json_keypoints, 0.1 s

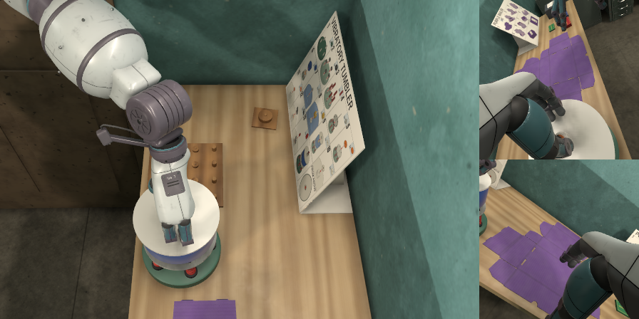R 563 -149 207, 0 -1 -100, 100 0 0, 119, tips 21 -14 152, 30 130 154, 6 130 154. L 689 192 227, -4 20 -98, -26 94 20, 43, tips 25 -28 153, 34 -91 155, 9 -91 154. Base. Camera 756 -258 1098, 7 55 -83, 100 -8 3
{"right": {"points": [562.9, -147.9, 327.2, 493.3, -148.3, 207.2, 632.3, -148.9, 207.2], "thumb": [21.4, -13.6, 151.9], "index": [29.9, 129.6, 153.6], "middle": [5.8, 130.3, 154.5]}, "left": {"points": [694.4, 168.0, 344.4, 681.1, 221.4, 233.2, 697.6, 161.9, 220.5], "thumb": [25.2, -27.9, 153.4], "index": [33.9, -91.4, 154.9], "middle": [9.4, -91.4, 154.1]}, "base": [0.0, 0.0, 0.000]}

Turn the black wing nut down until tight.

{"right": {"points": [563.2, -147.8, 327.1, 493.6, -148.3, 207.1, 632.6, -148.9, 207.0], "thumb": [21.2, -13.5, 151.9], "index": [30.0, 129.5, 153.6], "middle": [5.7, 130.2, 154.5]}, "left": {"points": [711.3, 176.0, 343.9, 695.8, 231.5, 233.3, 715.6, 167.6, 219.5], "thumb": [23.3, -23.3, 153.4], "index": [33.8, -90.5, 154.4], "middle": [8.9, -90.9, 154.4]}, "base": [0.1, -0.1, -0.001]}
